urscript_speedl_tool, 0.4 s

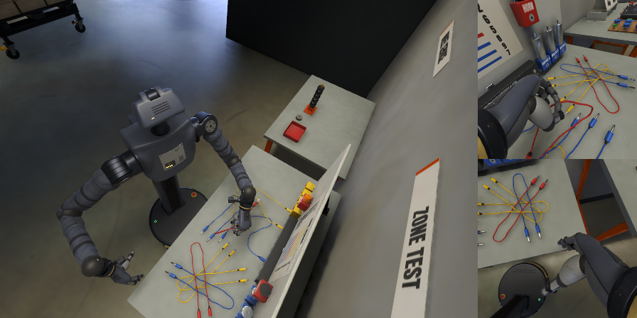R -348 1174 179, 24 77 59, 40 48 -78, 96, tips 15 -12 123, 21 106 124, 4 106 125, -13 107 122, -28 104 102. L 96 1142 346, -43 89 -16, -35 0 94, 0, tips 18 -37 107, 19 -50 108, 6 -45 63, -10 -43 56, -22 -42 51. Base. Camera 1311, 9 82 57, 99 -11 0

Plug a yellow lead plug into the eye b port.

speedl(in_tool([0.000, 0.000, 0.000, 0.00, 0.00, 0.00]), a=5) # right
rq_move(0) # right
set_thumb([0.000, 0.000, 0.000]) # right
set_index([0.000, 0.000, 0.000]) # right
set_middle([0.000, 0.000, 0.000]) # right
set_ring([0.000, 0.000, 0.000]) # right
set_little([0.000, 0.000, 0.000]) # right
speedl(in_tool([0.028, -0.006, -0.026, -0.06, 0.04, 0.11]), a=5) # left
rq_move(254) # left
set_thumb([0.000, 0.000, 0.000]) # left
set_index([0.000, 0.000, 0.000]) # left
set_middle([0.000, 0.000, 0.000]) # left
set_ring([0.000, 0.000, 0.000]) # left
set_little([0.000, 0.000, 0.000]) # left
set_base([0.000, 0.000, 0.000])
